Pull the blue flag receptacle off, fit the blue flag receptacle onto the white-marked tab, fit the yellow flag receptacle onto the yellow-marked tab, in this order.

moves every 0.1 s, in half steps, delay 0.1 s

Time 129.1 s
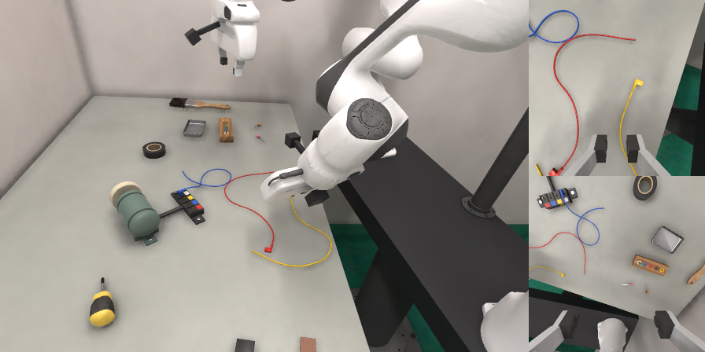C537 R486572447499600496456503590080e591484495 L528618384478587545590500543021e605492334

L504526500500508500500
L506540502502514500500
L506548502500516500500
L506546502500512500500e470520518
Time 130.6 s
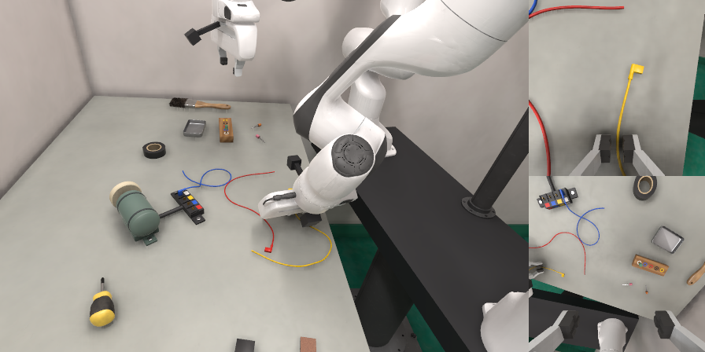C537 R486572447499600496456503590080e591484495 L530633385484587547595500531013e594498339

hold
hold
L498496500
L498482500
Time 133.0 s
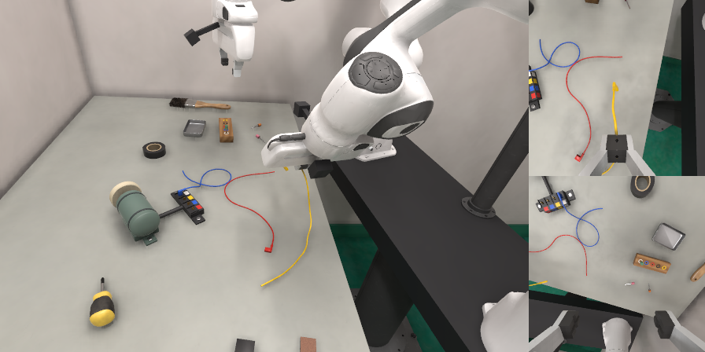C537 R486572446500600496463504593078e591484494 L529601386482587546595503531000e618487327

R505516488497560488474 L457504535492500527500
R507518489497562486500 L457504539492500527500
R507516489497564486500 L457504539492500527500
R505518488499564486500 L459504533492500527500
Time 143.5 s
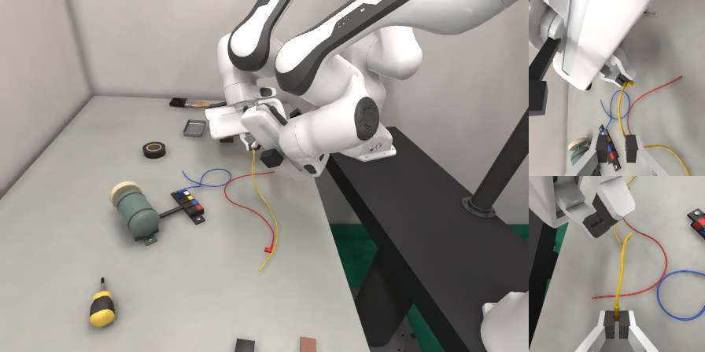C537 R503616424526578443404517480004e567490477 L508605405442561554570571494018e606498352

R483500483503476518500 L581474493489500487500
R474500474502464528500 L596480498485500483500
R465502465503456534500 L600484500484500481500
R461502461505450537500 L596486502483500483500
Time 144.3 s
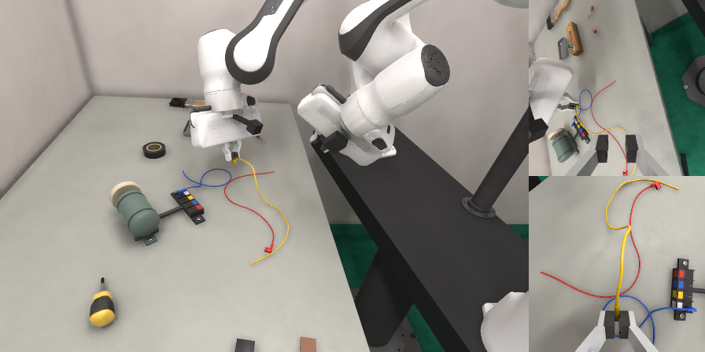C537 R490617411519591462435483426004e562494469 L541597404456580541582554483018e618489338

R459502463508444531500
R461502461508442529500
R461500463510442525500
R459500461510442523500
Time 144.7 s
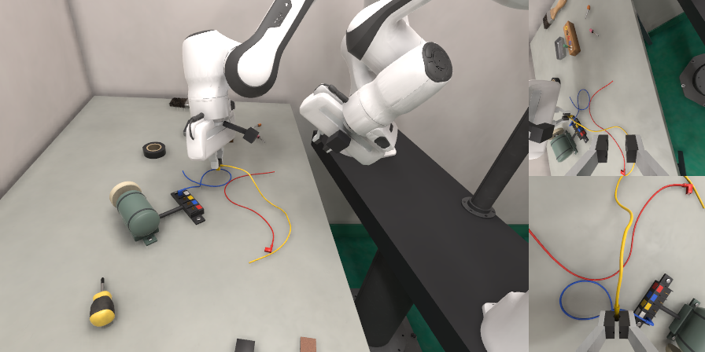C537 R481617403513596475478478405004e558498463 L542597404457580541583553483018e618489337

R459502461510440521500
R459502463510440519500
R461500463513440517500
R461502463515440515500
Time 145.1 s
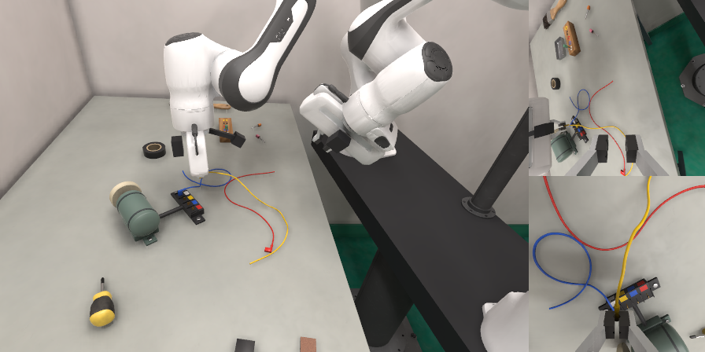C537 R472617394507599488526487404004e553504457 L542597404457581541583553482018e618488337

R465508467513446513500
R472520474509458511500
R483528485505474506500
R493530491502488504500
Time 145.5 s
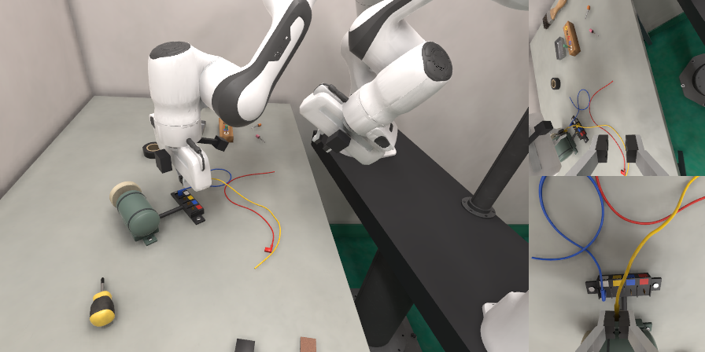C537 R466620387501600499561499420004e549511451 L542597404457581541583553482018e618488337

R496524498
R500516500500500500500
R500508502
R500502500
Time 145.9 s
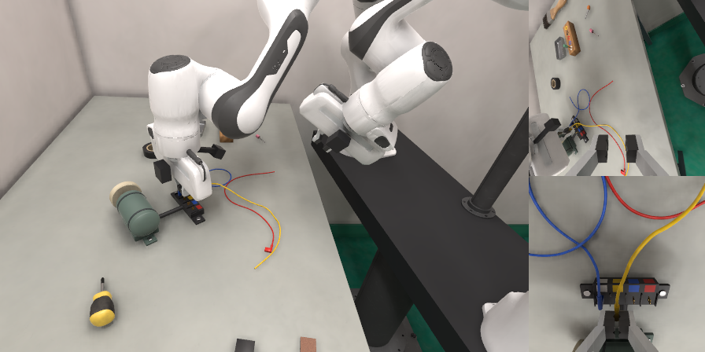C537 R465624387500600500563500422004e547514449 L542597404457581541583553482018e618488336

R500500500
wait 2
R500502500
R500504498
R500508498
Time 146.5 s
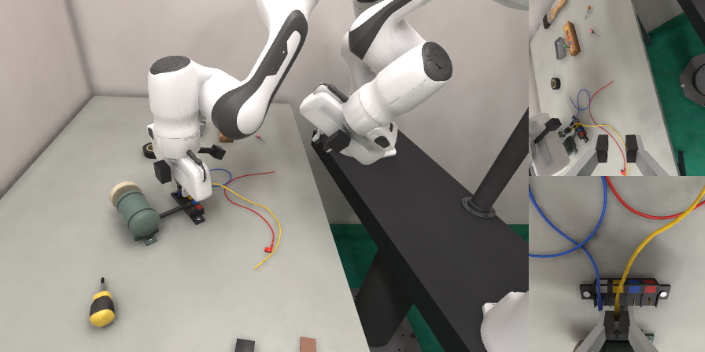C537 R465625387500600500563500422004e547514449 L542597404457581541583553482018e618488336

R500508500
R502514502
R504518504502500498500
L500500500
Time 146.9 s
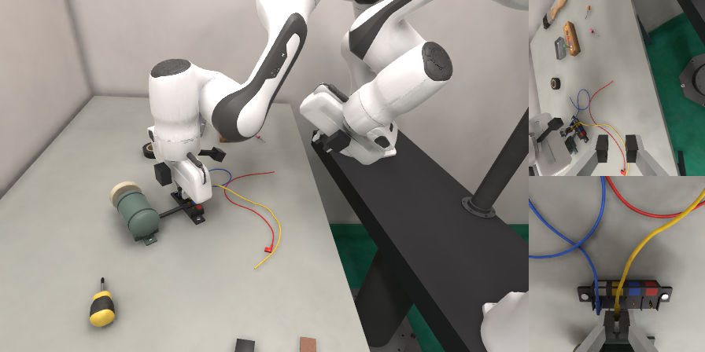C537 R465626387500600500563500422004e546515449 L542597404457581541583553482018e618488336

R504516504
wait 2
R504520504
R504526504
R506528504
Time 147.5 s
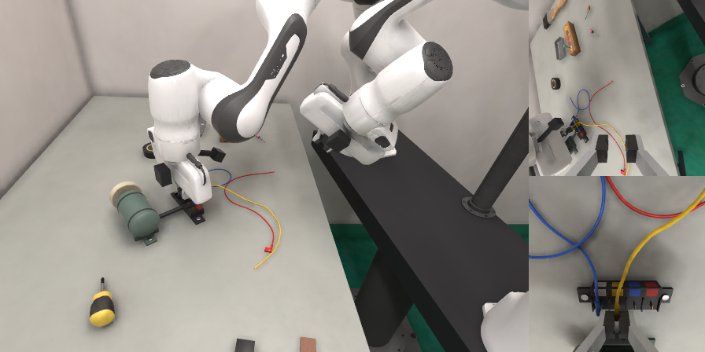C537 R465626387500600500563500422004e546515448 L542597404457581541583553482018e618488336

R505528506
R505528506498500502500
R505528506496500504500
R506528504506500495500
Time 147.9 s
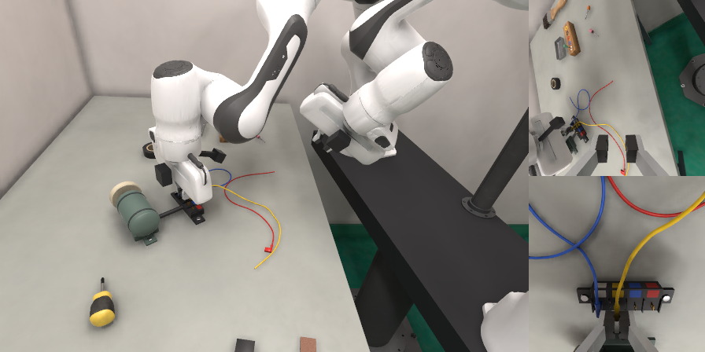C537 R465627387498600498563500422004e546515449 L542597404457581541583553482018e618488336

R504528504515500483500
R506528504504500494500
R506528504491502509500
R505528506500500502500
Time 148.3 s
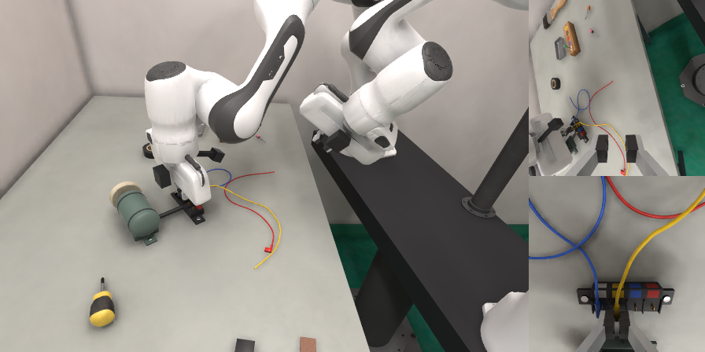C537 R465627387500600500563500422004e546516448 L542597404457581541583553482018e618488336

R506528504513500485500
R506530504509500489500
R506530504498500502500
R507530507
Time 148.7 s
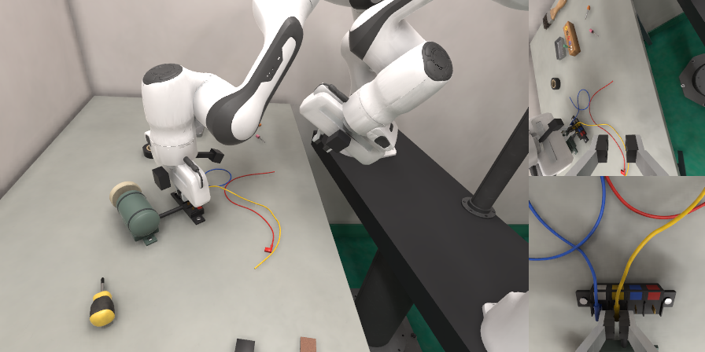C537 R465628387503600502563500422004e545517447 L542597404457581541583553482018e618488336

R505530506500500500500
hold
R506528504
R502510502500500500500
R498494500498500502500
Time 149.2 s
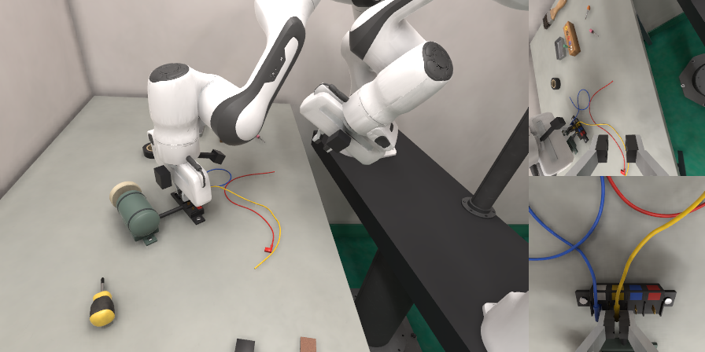C537 R465628387501600501563500422004e546516448 L542597404457581541583553482018e618488336

R496490500
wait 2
R498494500
R500498500500500502510
R500500500500500502505
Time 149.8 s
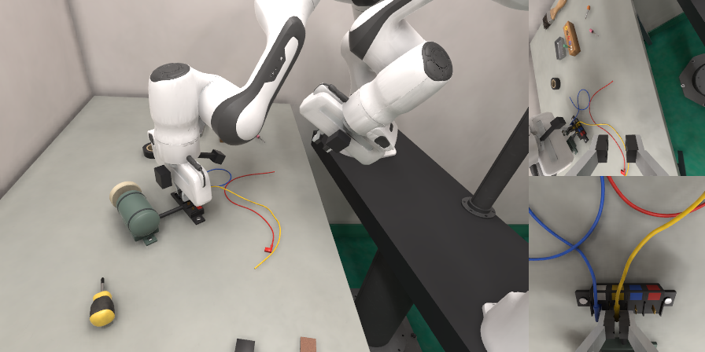C537 R465628387500600500563500422004e546516448 L542597404457581541583553482018e618488336

R500498500
R500492500
R496480506
R502456504498500502500
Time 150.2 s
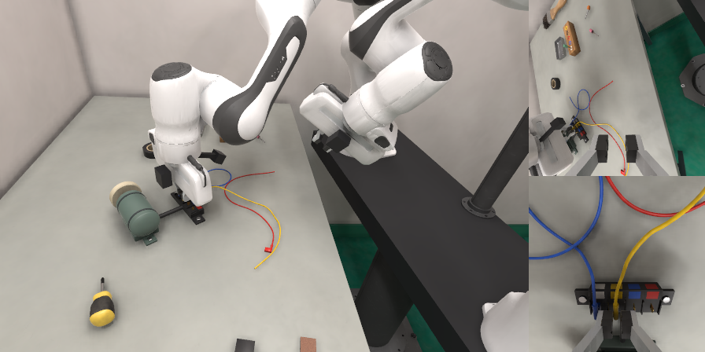C537 R465627386499600500563500422008e546515448 L542597404457581541583553482018e618488336

R506436504496500504540
R515426511491500509540
R524426520487500517540 L500500500
R532430525484500523540
